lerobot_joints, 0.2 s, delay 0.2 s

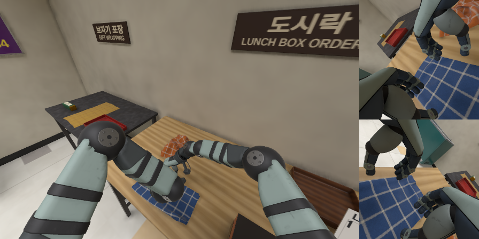R joints 103 0 44 65 7 -34 -75, 535 83 95, -10 2 -99, 13 99 1, 40, tips 12 13 104, 18 65 105, 3 65 106, -11 66 102. L joints 118 -1 46 119 72 12 71, 448 122 96, 7 -7 -100, -69 -72 0, 40, tips 13 -13 104, 18 -66 106, 4 -66 105, -10 -66 103. Torso joints 743. Base. Camera 144 6 696, 83 5 -56, 7 -100 0
{"right_j1.pos": 102.8, "right_j2.pos": -0.4, "right_j3.pos": 44.4, "right_j4.pos": 65.3, "right_j5.pos": 7.0, "right_j6.pos": -34.3, "right_j7.pos": -75.4, "right_grip.pos": 50, "right_thumb_x.pos": 12.3, "right_thumb_y.pos": 12.5, "right_thumb_z.pos": 104.2, "right_index_x.pos": 17.9, "right_index_y.pos": 65.2, "right_index_z.pos": 105.5, "right_middle_x.pos": 3.2, "right_middle_y.pos": 65.2, "right_middle_z.pos": 105.6, "right_ring_x.pos": -10.8, "right_ring_y.pos": 65.7, "right_ring_z.pos": 102.2, "left_j1.pos": 118.4, "left_j2.pos": -0.7, "left_j3.pos": 46.2, "left_j4.pos": 118.8, "left_j5.pos": 71.9, "left_j6.pos": 12.0, "left_j7.pos": 70.7, "left_grip.pos": 50, "left_thumb_x.pos": 12.7, "left_thumb_y.pos": -12.7, "left_thumb_z.pos": 104.0, "left_index_x.pos": 17.5, "left_index_y.pos": -65.7, "left_index_z.pos": 105.6, "left_middle_x.pos": 3.5, "left_middle_y.pos": -65.6, "left_middle_z.pos": 105.3, "left_ring_x.pos": -10.4, "left_ring_y.pos": -66.5, "left_ring_z.pos": 102.5, "t1.pos": 743.4, "forward.pos": 0.0, "left.pos": 0.0, "turn_left.pos": 0.0}

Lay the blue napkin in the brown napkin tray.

{"right_j1.pos": 99.6, "right_j2.pos": -1.1, "right_j3.pos": 43.5, "right_j4.pos": 63.2, "right_j5.pos": 6.3, "right_j6.pos": -33.2, "right_j7.pos": -76.3, "right_grip.pos": 55, "right_thumb_x.pos": 12.3, "right_thumb_y.pos": 10.5, "right_thumb_z.pos": 104.2, "right_index_x.pos": 17.9, "right_index_y.pos": 68.2, "right_index_z.pos": 105.5, "right_middle_x.pos": 3.2, "right_middle_y.pos": 68.2, "right_middle_z.pos": 105.6, "right_ring_x.pos": -10.8, "right_ring_y.pos": 68.7, "right_ring_z.pos": 102.2, "left_j1.pos": 116.5, "left_j2.pos": -3.2, "left_j3.pos": 41.6, "left_j4.pos": 118.1, "left_j5.pos": 67.9, "left_j6.pos": 14.7, "left_j7.pos": 71.9, "left_grip.pos": 55, "left_thumb_x.pos": 12.7, "left_thumb_y.pos": -10.7, "left_thumb_z.pos": 105.0, "left_index_x.pos": 17.5, "left_index_y.pos": -67.7, "left_index_z.pos": 105.5, "left_middle_x.pos": 3.5, "left_middle_y.pos": -67.6, "left_middle_z.pos": 105.3, "left_ring_x.pos": -10.4, "left_ring_y.pos": -68.5, "left_ring_z.pos": 102.5, "t1.pos": 743.0, "forward.pos": 0.0, "left.pos": -0.1, "turn_left.pos": 0.0}
